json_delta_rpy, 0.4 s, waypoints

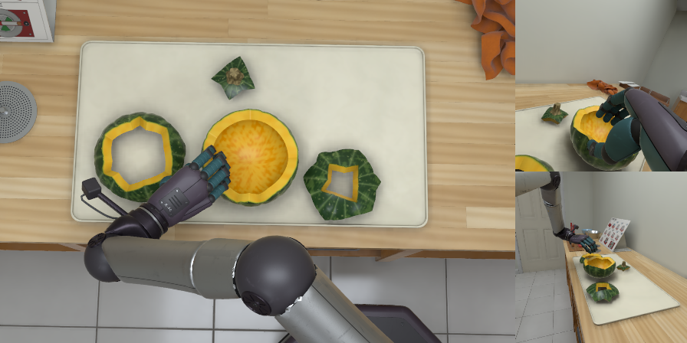R 486 382 123, 57 -24 -78, 40 -75 53, 39, tips 15 20 124, 21 74 126, 4 74 125, -12 74 122, -28 76 109. Base. Camera 246 274 1425, 17 1 -99, 3 -100 0

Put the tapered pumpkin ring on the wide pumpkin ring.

{"arm": {"position": {"x": 25.2, "y": 90.8, "z": -3.5}, "rotation": {"roll": -0.6, "pitch": 0.4, "yaw": 24.7}, "thumb": {"thumb_x": 0.0, "thumb_y": 0.2, "thumb_z": 0.0}, "index": {"index_x": 0.0, "index_y": 0.6, "index_z": -0.1}, "middle": {"middle_x": 0.0, "middle_y": -0.1, "middle_z": 0.0}, "ring": {"ring_x": 0.0, "ring_y": 0.1, "ring_z": 0.0}, "little": {"little_x": 0.1, "little_y": -0.2, "little_z": 0.0}}}
